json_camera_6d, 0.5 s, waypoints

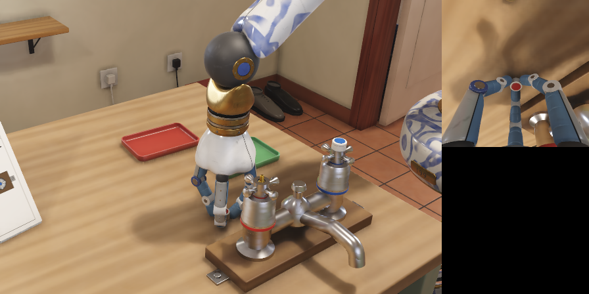R 2 101 910, -5 87 50, 80 33 -50, 17, tips 0 -16 146, 15 9 146, -14 8 147. Camera 556, 4 -87 -50
{"arm": {"position": [0.002, 0.101, 0.910], "rotation": [0.598, -0.373, 0.710, 0.800, 0.331, -0.500], "gripper": 0.017, "thumb": [0.000, -0.016, 0.146], "index": [0.015, 0.009, 0.146], "middle": [-0.014, 0.008, 0.147]}}

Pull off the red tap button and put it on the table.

{"arm": {"position": [0.003, 0.093, 0.906], "rotation": [0.584, -0.379, 0.718, 0.811, 0.324, -0.488], "gripper": 0.034, "thumb": [0.000, -0.026, 0.146], "index": [0.023, 0.013, 0.146], "middle": [-0.022, 0.013, 0.146]}}
